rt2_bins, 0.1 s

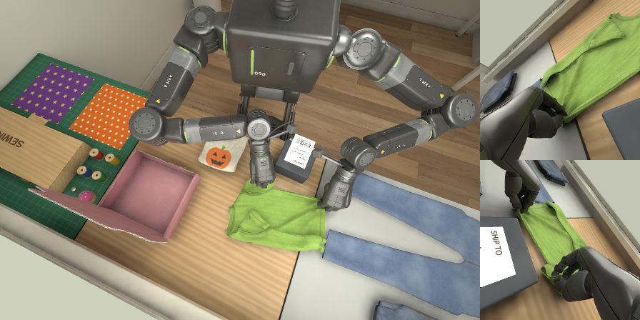R 376 33 47, -4 -2 -100, 92 38 -5, 0, tips 16 49 120, 25 56 125, 3 55 124, -13 51 122, -28 53 109. L 416 246 20, 0 0 -100, -99 10 -1, 0, tips 15 -56 118, 22 -58 127, 4 -47 122, -13 -48 122, -27 -50 110. Base. Camera 613 -1 779, -36 -8 -93, -19 98 -1

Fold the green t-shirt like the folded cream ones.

0 130 128 130 129 126 128 255 128 128 128 128 128 128 128 128 128 128 128 128 128 128 128 129 128 129 128 126 127 255 128 128 128 128 128 128 128 128 128 128 128 128 128 128 128 128 128 128
